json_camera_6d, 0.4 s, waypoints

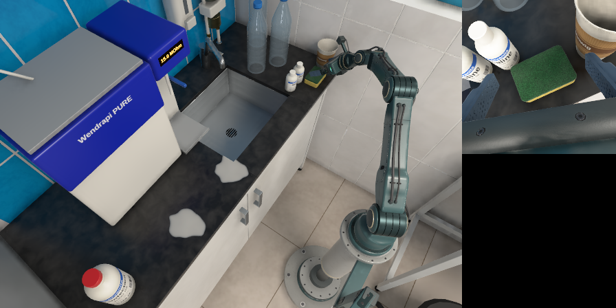R 392 -374 1288, -42 -10 90, 77 -56 29, 110. Camera 1905, -6 -52 -85
{"arm": {"position": [0.392, -0.374, 1.288], "rotation": [-0.478, -0.820, -0.314, 0.773, -0.562, 0.293], "gripper": 0.110}}

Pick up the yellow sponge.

{"arm": {"position": [0.384, -0.356, 1.338], "rotation": [-0.478, -0.820, -0.316, 0.773, -0.563, 0.292], "gripper": 0.110}}
